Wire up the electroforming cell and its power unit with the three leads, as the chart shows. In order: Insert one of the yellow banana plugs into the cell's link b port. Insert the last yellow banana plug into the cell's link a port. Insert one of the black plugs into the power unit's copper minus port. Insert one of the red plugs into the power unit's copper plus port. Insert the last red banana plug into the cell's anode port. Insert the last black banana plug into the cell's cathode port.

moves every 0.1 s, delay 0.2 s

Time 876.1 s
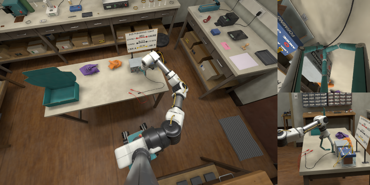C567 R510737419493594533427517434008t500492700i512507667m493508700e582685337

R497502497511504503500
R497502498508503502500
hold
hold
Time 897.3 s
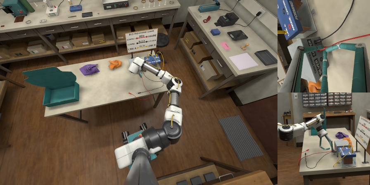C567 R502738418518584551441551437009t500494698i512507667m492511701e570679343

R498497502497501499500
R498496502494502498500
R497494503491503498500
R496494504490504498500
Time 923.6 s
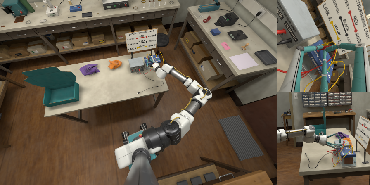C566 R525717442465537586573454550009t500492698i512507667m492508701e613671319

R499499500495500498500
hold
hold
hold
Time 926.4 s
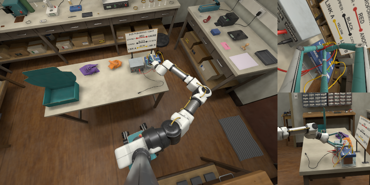C567 R524717443466545583572455554009t500492698i512507667m492508701e612670321

R500501499500500500500
hold
hold
R501502497503500501500
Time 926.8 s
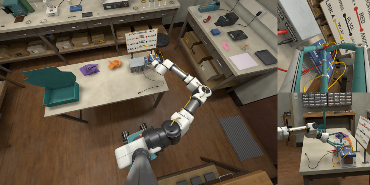C567 R524717443466545582572455554009t500492698i512507667m492508701e612670321

R501503496507500502500
R502504495509500503500
R501504494511500504500
R501505495511500504500
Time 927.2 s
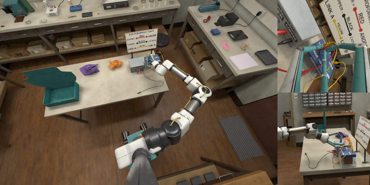C567 R524717442465542584572455552009t500492698i512507667m492508701e613671319

R501504495511500504500
R501503496
hold
R500502498502500501500
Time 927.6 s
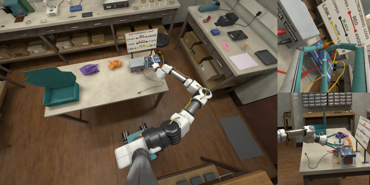C566 R525717442464530588574452547009t500492698i512507667m492508701e614674317

hold
hold
hold
R499500500497500498500
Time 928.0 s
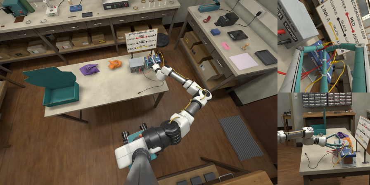C567 R525717441463527589575452546009t500492698i512507667m492508701e615675316

R499499501493500497500
R499498503490500496500
R498497503489500495500
R498498504489500495500
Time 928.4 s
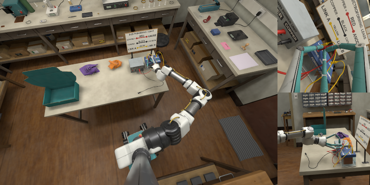C566 R525717442464531588574452547009t500492698i512507667m492508701e614673317

R497498503489500495500
hold
R499499500495500498500
hold
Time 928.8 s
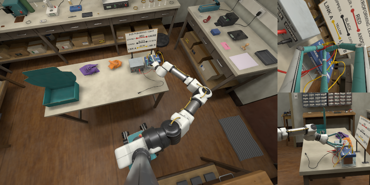C566 R524717443466542584572454552009t500492698i512507667m492508701e612670320

hold
hold
hold
R500498499501500500500
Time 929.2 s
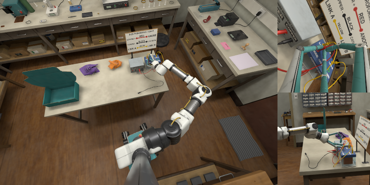C567 R524717443466545583571455554009t500492698i512507667m492508701e612669320

R501496499504500501500
R501494498506500502500
R501492497507500503500
R501490496507500503500
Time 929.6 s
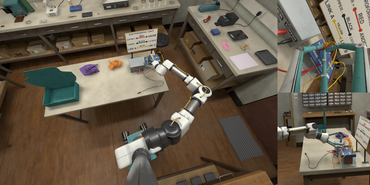C567 R525716442466542584572454552009t500492698i512507667m491507701e613670319

R501490496507500503500
R500492496
hold
hold
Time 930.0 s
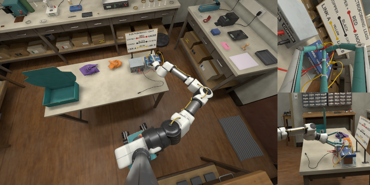C567 R525713442464535586573453549009t500491698i512507667m491507701e614670317

R499498498
hold
hold
R501493490
R503488481
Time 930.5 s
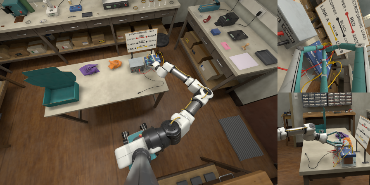C567 R525713442464534587573453549009t500491698i512507667m491507701e614670317

R508483467499501501500
R512482455497502504500
R515487451491507514500
R516492451483512524500
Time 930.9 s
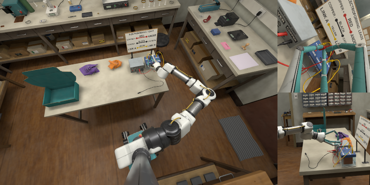C567 R526710436464535587574454549009t500491698i512507667m491507701e617668315

R515497456478517532500
R514501460474520537500
R512504464473523538500
R512506467473525539500
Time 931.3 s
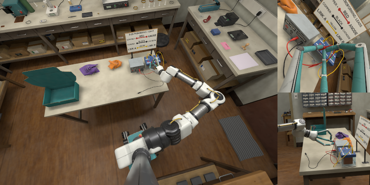C567 R532708420466542584590487542009t500491698i512507667m491507701e625660305

R511507470473527539500
R511509471473528538500
R511510474473530538500
R510511475473531537500
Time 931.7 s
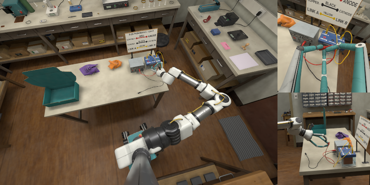C567 R536711411469553579593534513009t500491698i512507667m491507701e628656300

R510512477474533536500
R510513479474534535500
R509514480474536534500
R509514482475538534500
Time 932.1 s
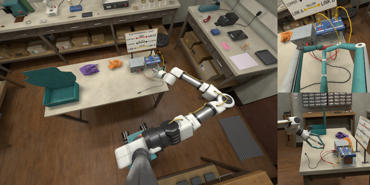C567 R540716404473563573571565471009t500491698i512507667m491507701e629653298

R509515484475539532500
R508515486476541531500
R508516488477542530500
R507518491477543529500
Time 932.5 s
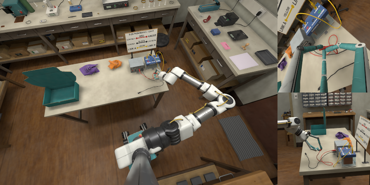C567 R543722398477573565526569432009t500491698i512507667m491507701e629653298

R507519494478544528500
R506521497479545527500
R506523503480546525500
R504525512481544522500e488518520
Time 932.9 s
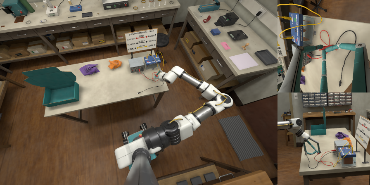C567 R546727396480580557479553418009t500491698i512507667m491507701e629655299

R501528531486534516500e480526529
R497530550491522510500
R492526561
R489519564
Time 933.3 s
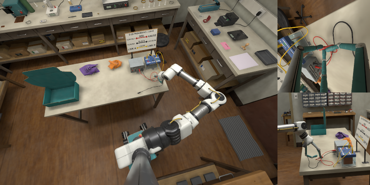C567 R547737403485587548434527430009t500491698i512507667m491507701e623663308

R489510554
R491504542
R494501526
hold
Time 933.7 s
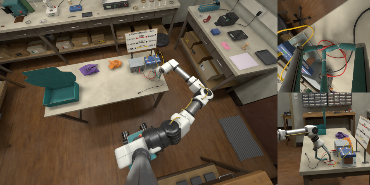C567 R545742419485587546431524432009t500491698i512507667m491507701e615671316

hold
hold
R499498499
hold
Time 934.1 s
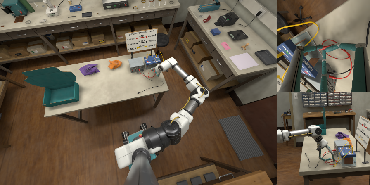C567 R544743424485587547431525432009t500491698i512507667m491507701e610674320

R499498498
R502498493
R507497487500501500500
R512496478500505500500
R517494470500509500500
R520494463500513500500
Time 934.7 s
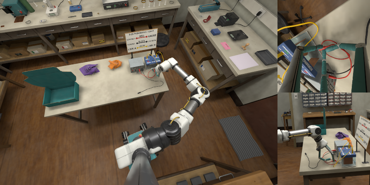C567 R545743422486587547430525433009t500491698i512507667m491507701e613672318

R524493458500516500500
R524493457500517500500
R523493459500515500500
R519495466499511500500
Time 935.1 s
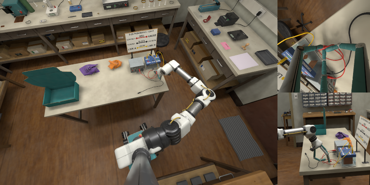C567 R552741412492587549422525443009t500491698i512507667m491507701e620667311

R514496474
R509497483
hold
hold
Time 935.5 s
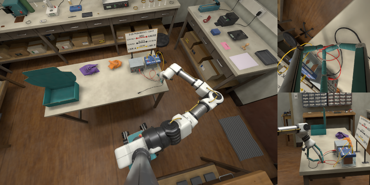C567 R558740402498587549416525452009t500491698i512507667m491507701e624662306

hold
hold
R500498494
R501497488
R502496478
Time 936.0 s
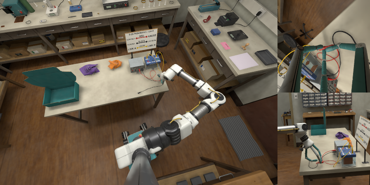C567 R559740401498587549415524452009t500491698i512507667m491507701e625661305

R503495470
R503494461
R504494456
R504493456
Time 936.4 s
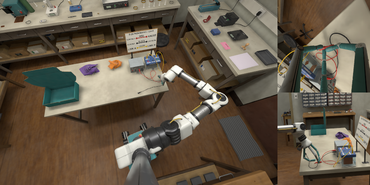C567 R560739395498587549415525453009t500491698i512507667m491507701e628657301

R504494459
R503495466
R502496474
R501497483
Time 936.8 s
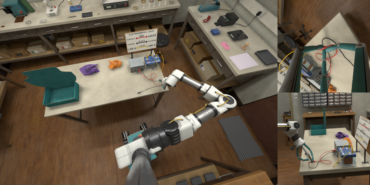C567 R561738382498587549415525453009t500491698i512507667m491507701e631650294

hold
hold
hold
hold
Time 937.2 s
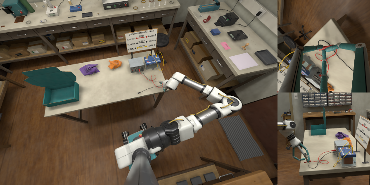C567 R562737377498587549415525453009t500491698i512507667m491507701e632647291

R499498507
R498498518
R496499534500498500500
R494500547500495500500
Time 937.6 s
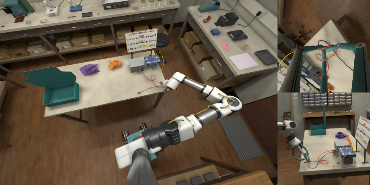C566 R562737379498587549416524452009t500491698i512507667m491507701e632648293

R489502559501491500500
R485503567501488500500
R478506571501486500500
R473507570501485500500e468538544
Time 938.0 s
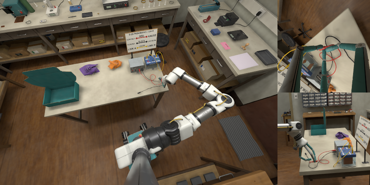C567 R559738395494587548419524446009t500491698i512507667m491507701e628657301

R469509564501486500500
R467509556501489500500
R470508544501492500500
R475506532
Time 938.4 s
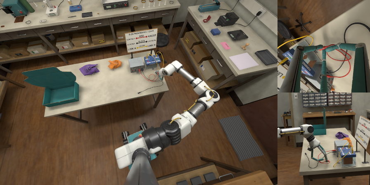C567 R550741416487587547428524435009t500491698i512507667m491507701e617669314

R483503518
hold
hold
hold
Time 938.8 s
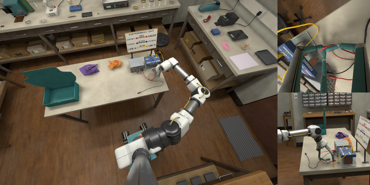C567 R544743424485587546431524432009t500491698i512507667m491507701e611673320

R499499499
hold
R499500500501501500500
R497504503500503499500
R495509506500505499500
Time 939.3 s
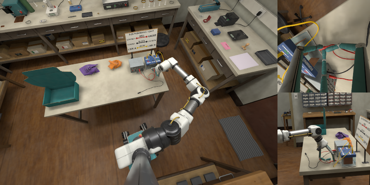C567 R544743424485587547430524432009t500491698i512507667m491507701e610673320

R495510507499505499500
R496508505
R498504503
hold
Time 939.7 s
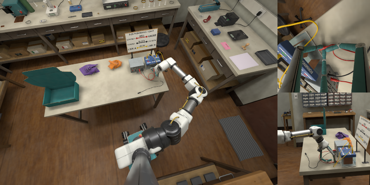C567 R543746426487587547428525435009t500491698i512507667m491507701e608675322

hold
hold
Rt500493501m496499498
Rt500489502m492499498
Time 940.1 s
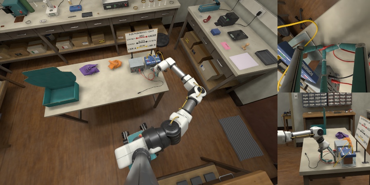C567 R542746427488587547427524436009t500491698i512507667m491507701e607676323

Rt500487503m490499498
Rt500495501m494500499
Rt500504499m502501500
Rt500508499m505501501
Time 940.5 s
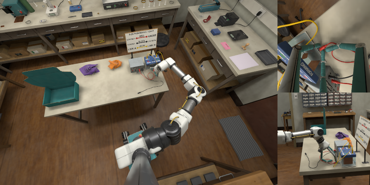C567 R542747427488587547427525436023t500478701i512507667m482506698e607676323

Rt500506499m505500501
hold
hold
hold
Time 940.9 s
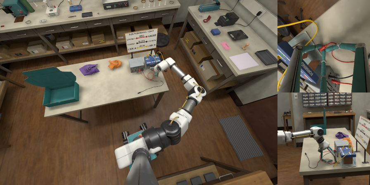C567 R542747427488587547427525436015t500486700i512507667m488506699e607676323

hold
R503500495500493500500
R505501493500487500500
R506501493500487500500
R503501495500491500500
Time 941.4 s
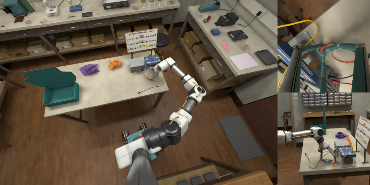C567 R543747426487588547429525434014t500486700i512507667m488506699e608675322

R501499498
hold
hold
Rt500501500
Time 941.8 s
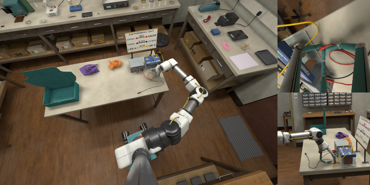C567 R544747425482588545436524427014t500486700i512507667m488506699e610675321

hold
hold
Rt500508500m506497500
Rt500510500m509496501
Rt500510500
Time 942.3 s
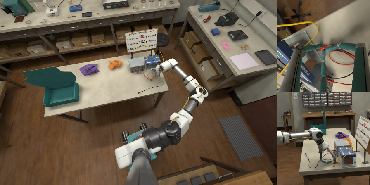C567 R544747425482588545436524427014t500487700i512507667m488506699e609675321

Rt500511498m510494499
Rt500512495m512490495
Rt500508495m512488494
Rt500504496m510486494
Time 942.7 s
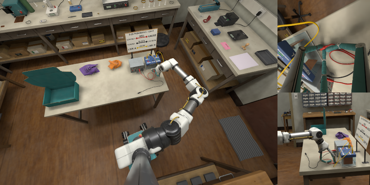C567 R544747426482587545436525427011t500491702i512507667m490508703e610675321

Rt500503496m508485494
hold
hold
hold
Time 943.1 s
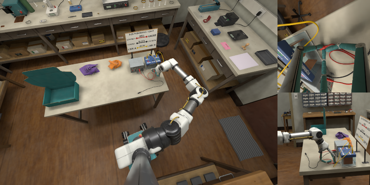C567 R544747425482587545436524427011t500488699i512507667m491505701e610675321

R500496499
R500493499500499500500
R501492504500495500500
R500493508501490500500
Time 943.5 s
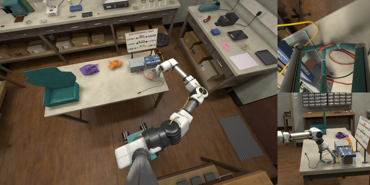C567 R544747425482588545436524427011t500488699i512507667m491505701e610675321

R500497510501490500500
R499500508
R499501504500497500500
hold
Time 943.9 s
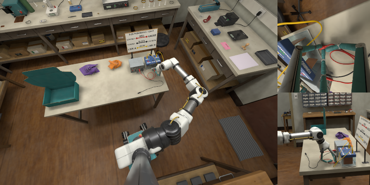C567 R544746427478587543443525422011t500488699i512507667m490504701e609676321

hold
hold
hold
Rt500498502m496502500
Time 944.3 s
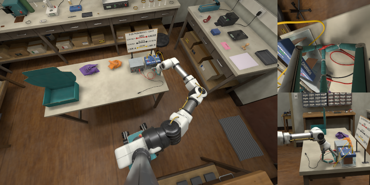C567 R544746428478588543444524421011t500488698i512507667m491505700e608676322

Rt500497503m494503500
Rt500497503m493503500
R499498499t500499501m498501500
Rt500501499m502499500
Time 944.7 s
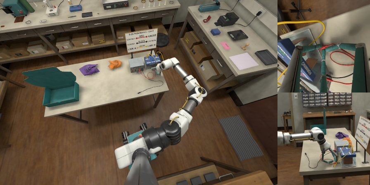C567 R544746428478588543444524421016t500485701i512507667m487507700e608676322

Rt500502498m504499499
hold
hold
hold
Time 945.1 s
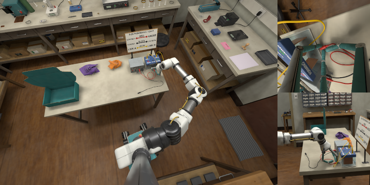C567 R544746428478588543444524421014t500487700i512507667m488507700e608676322

hold
Rt500498500m498501500
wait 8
R501500497500495500500
R503501496500491500500
R504502496
R502502497500494500500
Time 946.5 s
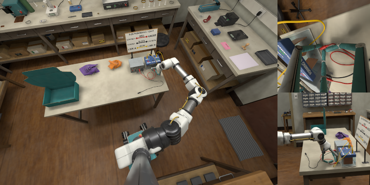C567 R544747428477588542445524420017t500485700i512507667m487508700e608676321

hold
hold
hold
hold
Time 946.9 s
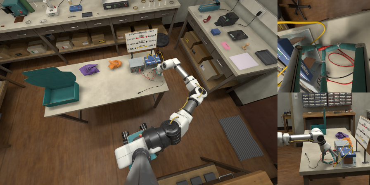C567 R544748427474588541451524416017t500485700i512507667m487508700e609676321

Rt500507500m506497500
hold
Rm506497500
Rt500506499m509495499
Rt500508498m512492497
